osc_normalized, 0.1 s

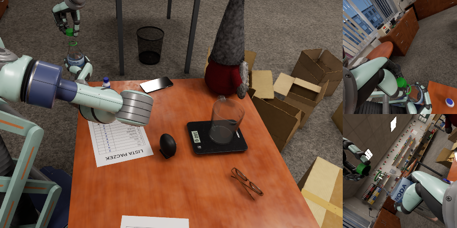R 422 -8 204, 10 99 14, 99 -11 5, 21, tips 14 27 123, 20 67 124, 4 58 122, -13 61 120. L 420 -37 330, -1 -1 -100, 8 -100 1, 24, tips 15 -27 125, 23 -67 125, 6 -66 125, -10 -43 56. Camera -163 -846 866, 62 37 -70, 58 -81 9

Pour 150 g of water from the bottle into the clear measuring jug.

[0.044, -0.101, 0.055, 0.027, 0.017, -0.036, 0.87, 0.000, 0.000, 0.000, 0.000, 0.000, 0.000, 0.000, 0.000, 0.000, 0.000, 0.000, 0.000, -0.001, 0.001, 0.005, 0.000, 0.000, 0.000, 0.81, 0.000, 0.000, 0.000, 0.000, 0.000, 0.000, 0.000, 0.000, 0.000, 0.000, 0.000, 0.000]
